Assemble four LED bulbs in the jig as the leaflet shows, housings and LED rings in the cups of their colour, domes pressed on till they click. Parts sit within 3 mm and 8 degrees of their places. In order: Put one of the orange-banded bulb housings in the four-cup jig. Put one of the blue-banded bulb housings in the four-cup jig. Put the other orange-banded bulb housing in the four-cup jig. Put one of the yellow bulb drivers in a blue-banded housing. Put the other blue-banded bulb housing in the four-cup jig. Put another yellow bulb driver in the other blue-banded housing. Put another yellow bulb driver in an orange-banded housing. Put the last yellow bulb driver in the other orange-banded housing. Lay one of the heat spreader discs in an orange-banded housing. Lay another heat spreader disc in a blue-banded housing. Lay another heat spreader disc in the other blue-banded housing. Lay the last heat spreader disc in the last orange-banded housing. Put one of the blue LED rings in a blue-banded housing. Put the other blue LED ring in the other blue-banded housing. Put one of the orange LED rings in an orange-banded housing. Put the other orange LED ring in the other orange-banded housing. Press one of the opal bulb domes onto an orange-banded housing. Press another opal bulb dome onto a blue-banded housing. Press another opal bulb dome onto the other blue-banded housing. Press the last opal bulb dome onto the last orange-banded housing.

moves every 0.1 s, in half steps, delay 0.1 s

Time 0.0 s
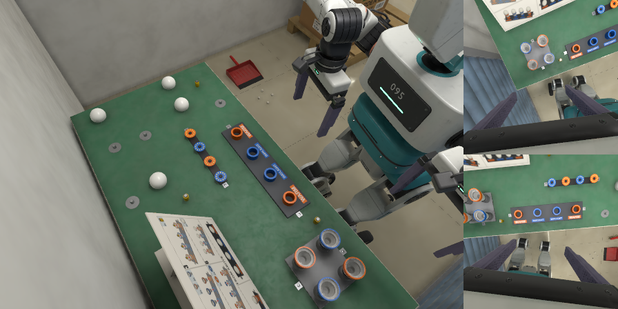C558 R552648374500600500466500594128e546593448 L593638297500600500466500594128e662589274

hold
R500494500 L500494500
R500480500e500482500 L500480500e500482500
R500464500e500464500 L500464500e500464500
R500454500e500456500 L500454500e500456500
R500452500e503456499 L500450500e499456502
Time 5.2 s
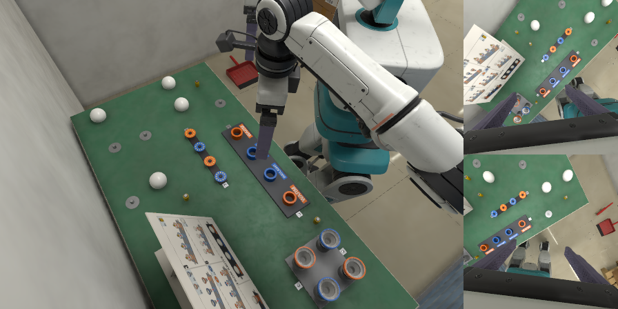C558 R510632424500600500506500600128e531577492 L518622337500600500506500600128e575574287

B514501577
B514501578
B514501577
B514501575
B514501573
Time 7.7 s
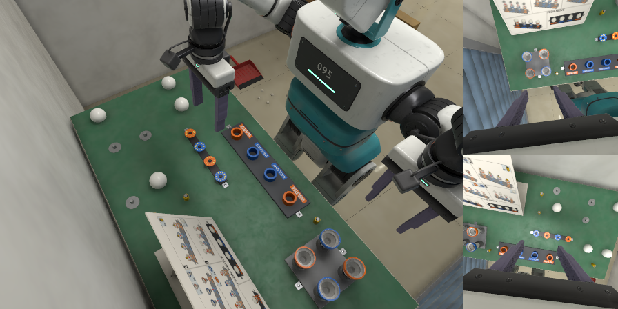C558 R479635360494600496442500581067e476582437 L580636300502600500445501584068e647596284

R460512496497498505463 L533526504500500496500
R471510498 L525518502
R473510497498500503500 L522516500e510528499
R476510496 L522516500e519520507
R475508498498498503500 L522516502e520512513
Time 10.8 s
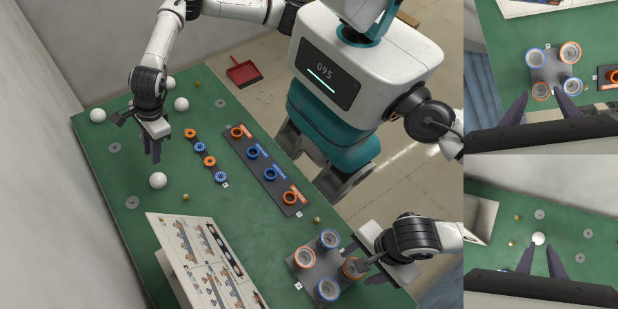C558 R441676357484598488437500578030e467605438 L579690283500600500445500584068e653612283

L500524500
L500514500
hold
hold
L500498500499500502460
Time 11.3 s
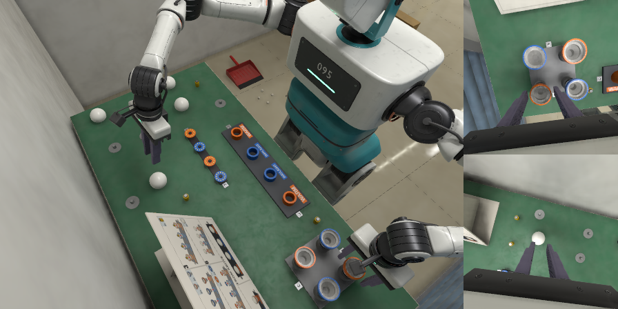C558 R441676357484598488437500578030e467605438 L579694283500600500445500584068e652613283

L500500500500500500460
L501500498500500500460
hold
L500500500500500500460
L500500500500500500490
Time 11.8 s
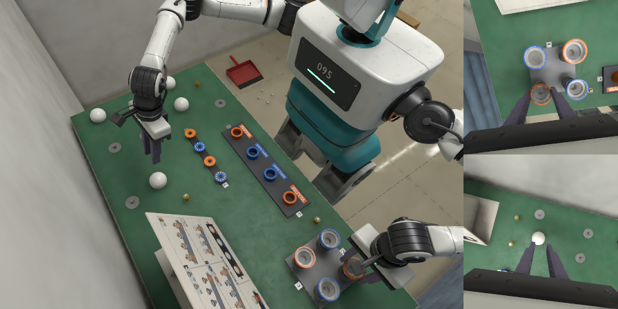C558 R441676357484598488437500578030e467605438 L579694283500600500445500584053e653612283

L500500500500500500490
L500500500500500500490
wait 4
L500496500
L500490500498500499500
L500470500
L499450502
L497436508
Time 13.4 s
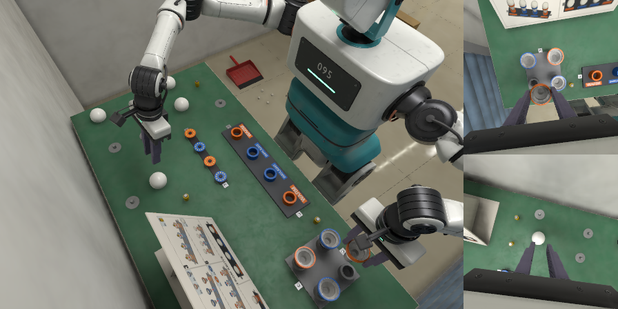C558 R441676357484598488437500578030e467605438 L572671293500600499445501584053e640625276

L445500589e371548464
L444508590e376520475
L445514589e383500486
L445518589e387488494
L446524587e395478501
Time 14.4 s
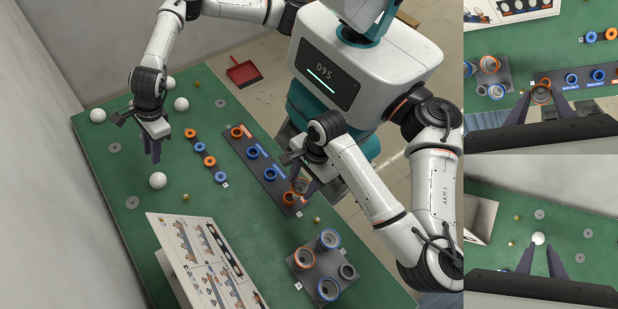C558 R441676357484598488437500578030e467605438 L546681336501600498445502584053e582628274

L495516508e496510502
hold
hold
hold
hold
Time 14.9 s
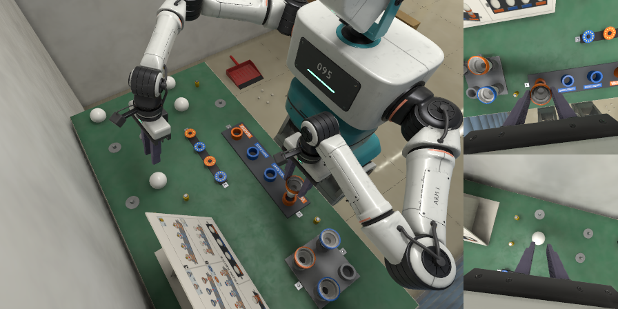C558 R441676357484598488437500578030e467605438 L545683338500600499445501584053e582629274

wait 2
L501514498503500499500
L502526497
L502534497
L503538499
L500532500
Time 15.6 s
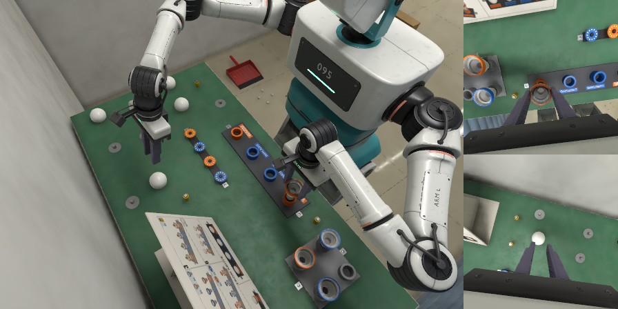C558 R441676357484598488437500578030e467605438 L545690337501600501445500584053e584633274

L502522501500500500513
L500510500
hold
hold
hold
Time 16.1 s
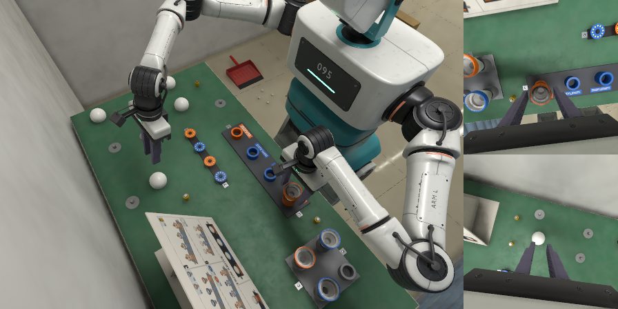C558 R441676357484598488437500578030e467605438 L545694337500600501445500584066e585635274

L500500500
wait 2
L500498500499502502500
L500492500
L500478500
L502462497
L512452482
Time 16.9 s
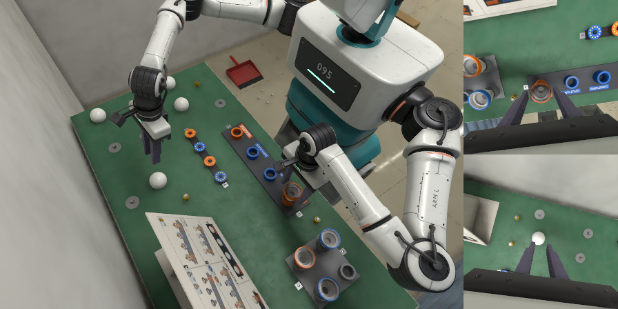C558 R441676357484598488437500578030e467605438 L545689337500600500446500584066e584632274

L523452460
L539466435
L551482417
L554496409
L553504410
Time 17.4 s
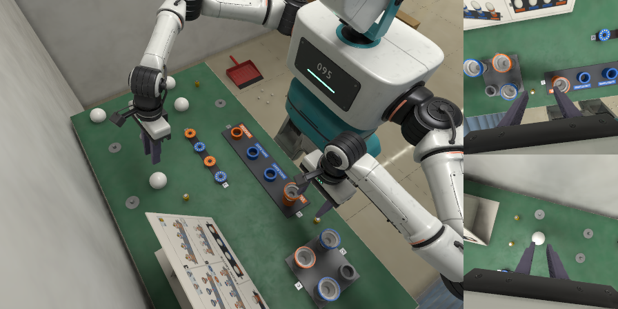C558 R441676357484598488437500578030e467605438 L556681319499600501446499584066e612626269

L549506420
L541508433
L528512454
L517514470
L507508485
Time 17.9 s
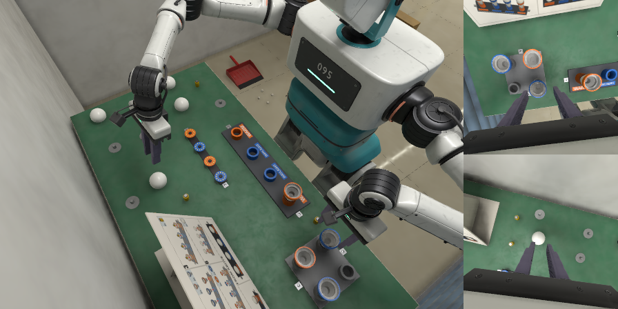C558 R441676357484598488437500578030e467605438 L566684303500600501446499584066e636623274

hold
L500500500
hold
hold
L500516500500498500500
L500532500
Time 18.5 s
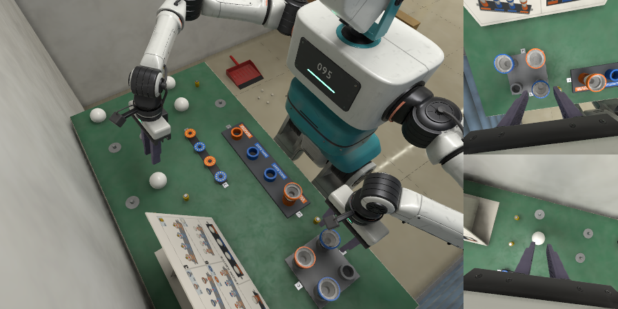C558 R441676357484598488437500578030e467605438 L566685302500600500446500584066e636624274

L501538498498498499500
L501536498
L500526500500500500500
L500512500
L500504500
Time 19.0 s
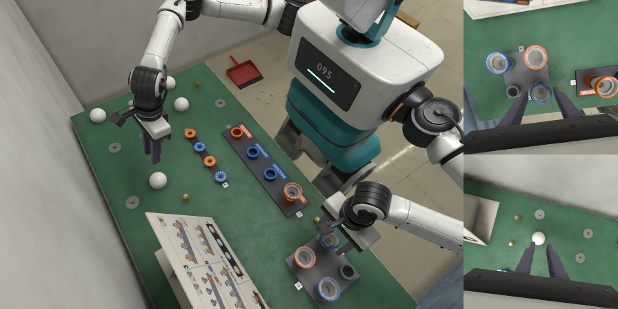C558 R441676357484598488437500578030e467605438 L566693302500600500445500584066e636625274

hold
hold
L500500500500500500460
L500500500500500500460
L500500500500500500460
L500500500500500500460
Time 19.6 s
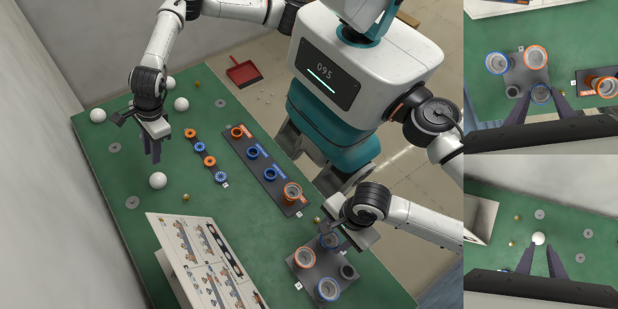C558 R441676357484598488437500578030e467605438 L567693302500600500445500584054e636625274

L500500500500500500490
L500500500500500500490
L500500500500500500490
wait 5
L500496500
L499490502
L499470502
L497450501
L495436508
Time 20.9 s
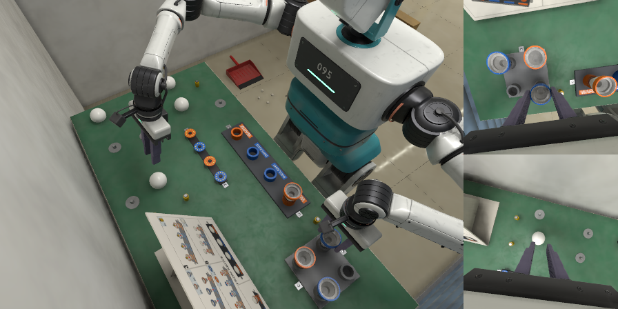C558 R441676357484598488437500578030e467605438 L566689302500600500445500583053e636624274

L487430520e466486486
L473434542
L459446564
L451464580
L446478587
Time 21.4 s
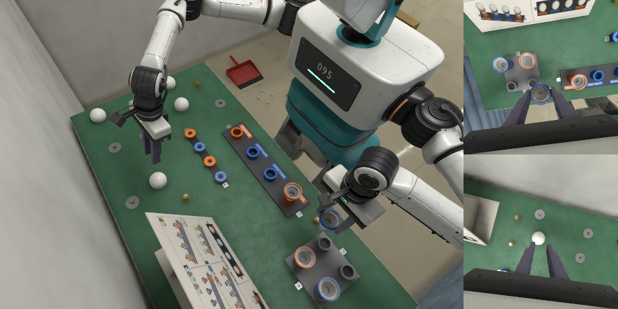C558 R441676357484598488437500578030e467605438 L559672313500600499445501584053e613622269

Re500498500 L443490589e367488507
L444498590e379468517
L444504590e384472528
L444508590e387486539
L443510589
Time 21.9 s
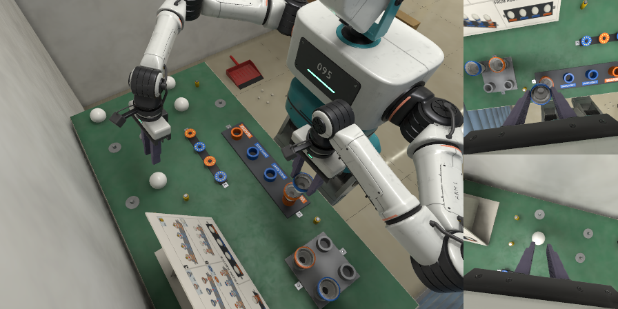C558 R441676357484598488437500578030e467604438 L544670338501600499445501583053e576616276

L443514589
L443516589
L443518589
L445520589
L445524586
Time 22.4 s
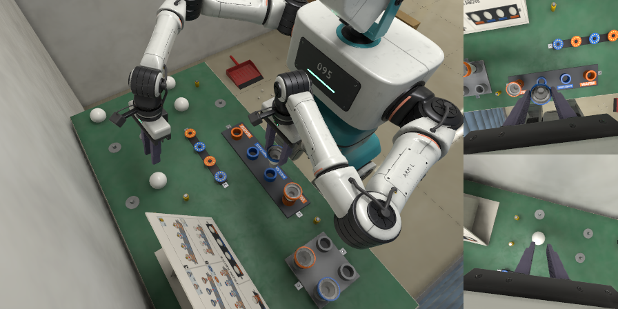C558 R441676357484598488437500578030e467604438 L528674363501600499445502583053e550617296

L452528574
L462530559
L473528538
L485524519
L493516507
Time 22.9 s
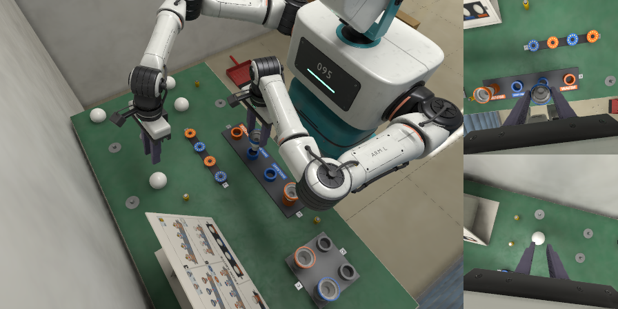C558 R441676357484598488437500578030e467604438 L518682379501600499445501583053e541620308

L498506503502502501500
hold
hold
hold
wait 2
L501512498
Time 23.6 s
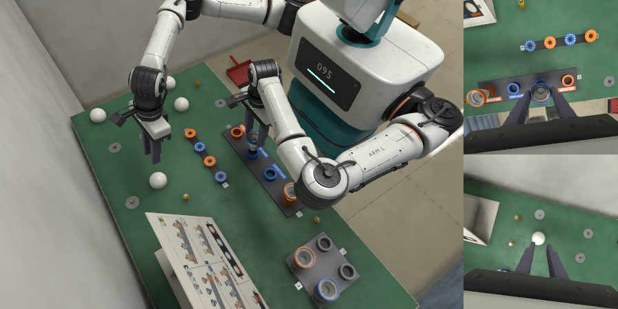C558 R441676357484598488437500578030e467604438 L517683380500600500446500584053e541620308

L502526497500498500500
L502536497
L500540500
L500532500
L500520500502500501513
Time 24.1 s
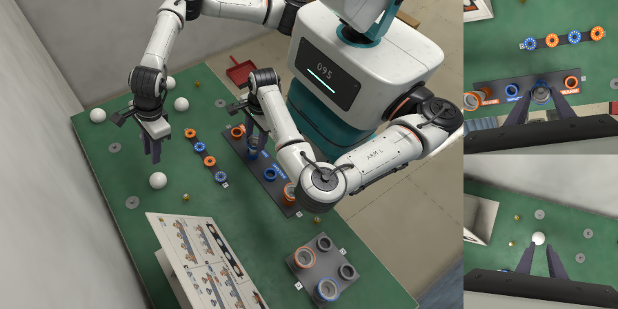C558 R441676357484598488437500578030e467604438 L518691379500600500445500583053e541625308

L500510500
hold
hold
hold
hold
L500498500498502499500
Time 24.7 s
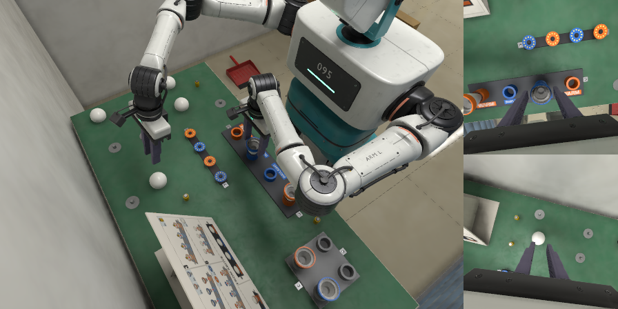C558 R441676357484598488437500578030e467604438 L518693379500600501445499583066e542626307

L500494500
L499478502
L501464498
L508458477500498500500
L516458453
